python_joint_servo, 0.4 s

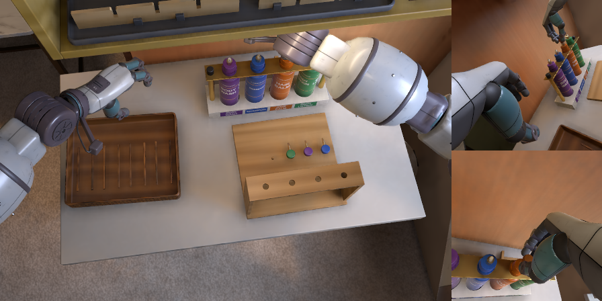R joints 97 36 -68 96 41 -94 72, 839 -149 263, 1 -1 -100, 93 -37 2, 13, tips 22 43 152, 29 75 154, 6 76 153. L joints 115 66 -98 108 90 -29 -1, 754 235 269, 23 -21 -95, -71 63 -32, 67, tips 22 -14 153, 30 -102 155, 6 -102 154. Torso joints 481. Base. Camera 263 77 1195, 33 -4 -94, -13 -99 0
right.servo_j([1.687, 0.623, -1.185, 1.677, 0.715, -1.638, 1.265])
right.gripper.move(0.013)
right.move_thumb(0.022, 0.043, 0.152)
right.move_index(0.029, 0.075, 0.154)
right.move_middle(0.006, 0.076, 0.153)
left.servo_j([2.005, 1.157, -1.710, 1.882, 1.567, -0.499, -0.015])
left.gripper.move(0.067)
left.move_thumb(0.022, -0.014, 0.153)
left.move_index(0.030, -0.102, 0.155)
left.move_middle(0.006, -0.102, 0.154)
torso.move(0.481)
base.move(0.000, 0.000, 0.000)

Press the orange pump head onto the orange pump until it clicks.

right.servo_j([1.667, 0.621, -1.194, 1.665, 0.703, -1.615, 1.267])
right.gripper.move(0.000)
right.move_thumb(0.025, 0.075, 0.138)
right.move_index(0.029, 0.054, 0.145)
right.move_middle(0.006, 0.064, 0.149)
left.servo_j([2.006, 1.152, -1.709, 1.874, 1.572, -0.502, -0.019])
left.move_index(0.030, -0.102, 0.154)
torso.move(0.480)
